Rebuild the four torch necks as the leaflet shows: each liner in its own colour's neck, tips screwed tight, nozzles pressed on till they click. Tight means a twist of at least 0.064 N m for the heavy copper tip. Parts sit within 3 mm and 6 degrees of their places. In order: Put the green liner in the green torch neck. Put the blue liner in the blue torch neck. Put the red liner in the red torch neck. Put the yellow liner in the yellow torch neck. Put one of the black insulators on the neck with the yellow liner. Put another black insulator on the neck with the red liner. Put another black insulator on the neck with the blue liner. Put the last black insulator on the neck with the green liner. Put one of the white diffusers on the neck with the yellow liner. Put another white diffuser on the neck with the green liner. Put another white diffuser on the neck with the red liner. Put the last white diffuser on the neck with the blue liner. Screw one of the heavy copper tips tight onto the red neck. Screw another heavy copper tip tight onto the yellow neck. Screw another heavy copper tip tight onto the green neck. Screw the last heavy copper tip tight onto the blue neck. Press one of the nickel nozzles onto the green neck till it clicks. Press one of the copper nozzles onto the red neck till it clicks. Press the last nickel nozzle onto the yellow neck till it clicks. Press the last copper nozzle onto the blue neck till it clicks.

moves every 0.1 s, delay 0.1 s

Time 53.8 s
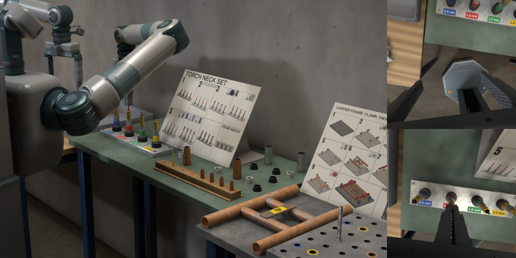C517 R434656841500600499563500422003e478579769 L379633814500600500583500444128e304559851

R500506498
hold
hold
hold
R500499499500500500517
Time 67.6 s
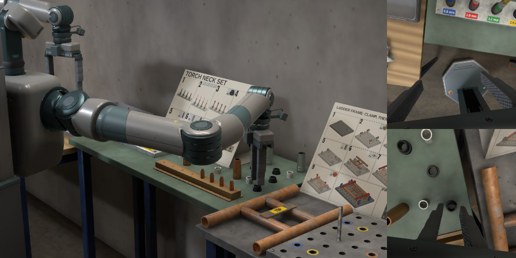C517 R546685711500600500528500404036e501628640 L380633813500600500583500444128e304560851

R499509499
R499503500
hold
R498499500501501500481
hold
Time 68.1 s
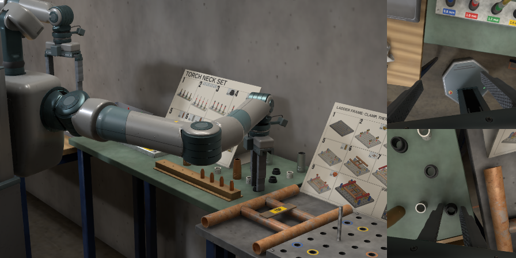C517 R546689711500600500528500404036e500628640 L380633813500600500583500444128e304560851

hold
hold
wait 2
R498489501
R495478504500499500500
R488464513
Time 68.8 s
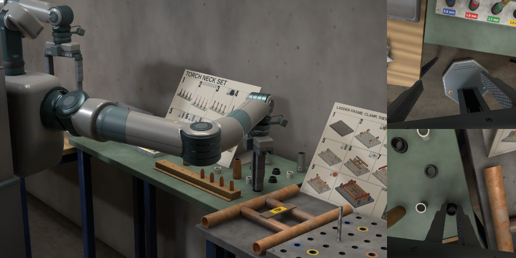C517 R546688711499600500527500404021e500628639 L380633813500600500583500445128e304560851

R479457523
R470457533499499500500
R463462540499498500500
R459470544500498500500
R457475546
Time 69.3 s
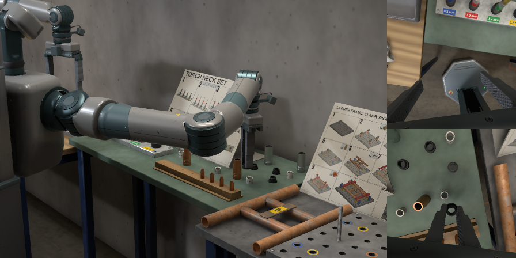C517 R536672722500600500529500404021e504622645 L380633813500600500583500445128e304560851

R456478547501499501500e513471532
R456481548500498501500e513467536
R456483549e512466539
R455485549e511468543
R454487550501499501500e509468545
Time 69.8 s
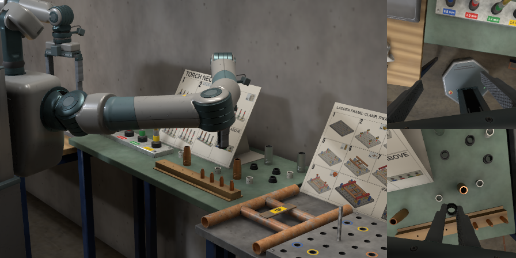C517 R518663743501600499532499405021e510609660 L380633813500600500583500444128e304559851

R454488550501498501500e507468548
R455489550e505469551
R455489550e502469554
R454490550501499500500e499470556
R454490550501498500500e496471558
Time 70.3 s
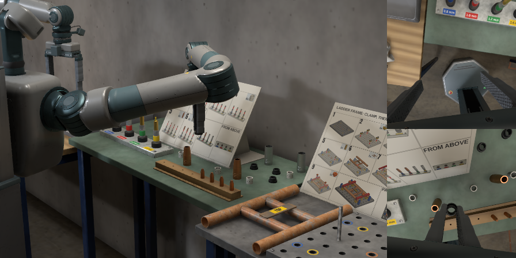C517 R499658765500600499533499406021e513595681 L380633813500600500583500444128e304559851

R454490550e493473561
R455490550501498501500e490476561
R455491550e487478561
R455492550e484481561
R455492549501499500500e482483560
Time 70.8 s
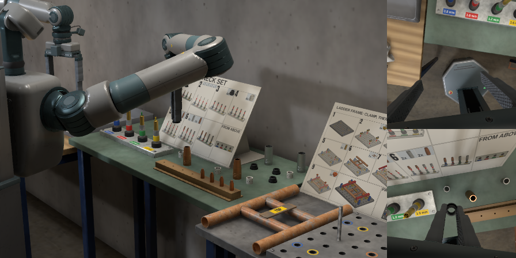C517 R479654787500600499536499407021e509582708 L380633813500600500583500444128e304559851

R457494546501498500500e480486557
R466499536
R477503524
R489503512
hold
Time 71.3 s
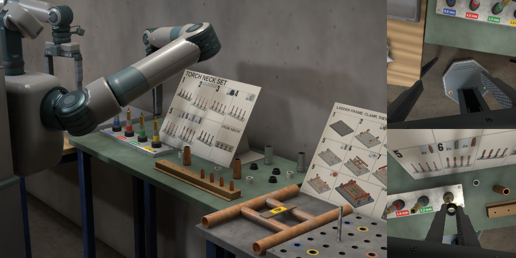C517 R463653805500600499537499407021e502577730 L379634814500600500583500444128e304559851

hold
hold
hold
hold
hold
hold
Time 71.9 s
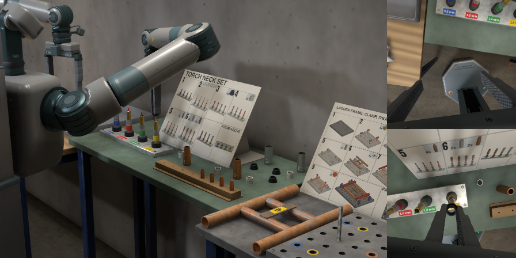C517 R462653806500600500537500407021e501577731 L380633813500600500583500445128e304559851

R500500498
hold
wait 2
R499508499
R499517499
R499527499
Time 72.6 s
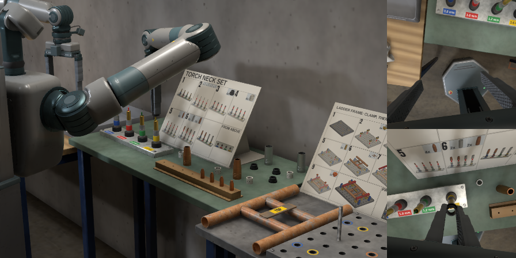C517 R462654806500600500537500407021e502577731 L380633813500600500583500445128e304559851

R499530499e504513506
R499528499
R499522499
R499513499
hold
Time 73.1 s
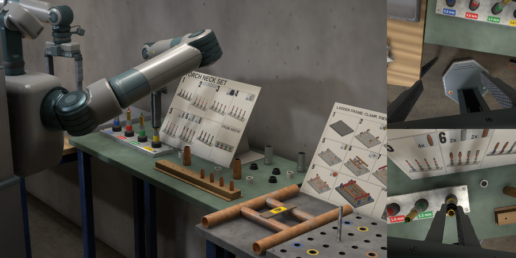C517 R462666806500600500537500407021e503582734 L380633814500600500583500445128e304559851

hold
hold
R499499499500500500515
hold
hold
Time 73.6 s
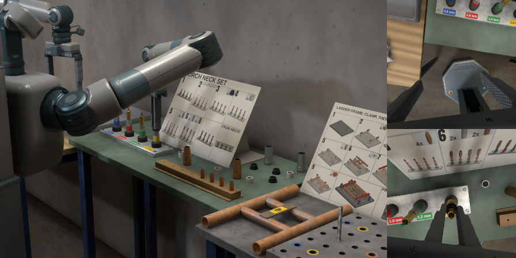C517 R462668806500600500537500407035e504583734 L380633813500600500583500444128e304559851

hold
R500497500
R500489499
R500477499
R500459498500501500500
R503446496e493476488
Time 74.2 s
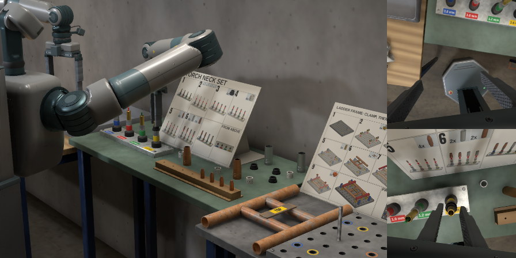C517 R462663806500600500537500407036e503582733 L380633814500600500583500444128e304559851

R514443488500501500500
R526450478500501500500
R539467467500502500500
R547482462e515508452
R551496459e516515451
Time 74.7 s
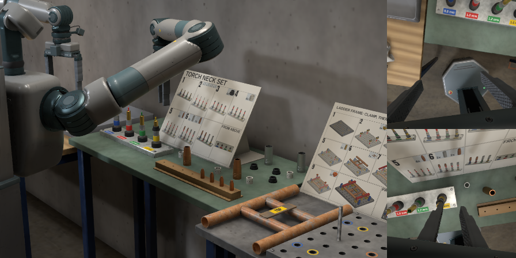C517 R472643798500600501535501406036e504575721 L379633813500600500583500444128e304559851

R551505458499501500500e515519452
R551512458e514524453
R550516459499502499500e512525455
R550519459e510527456
R549520460e508528458
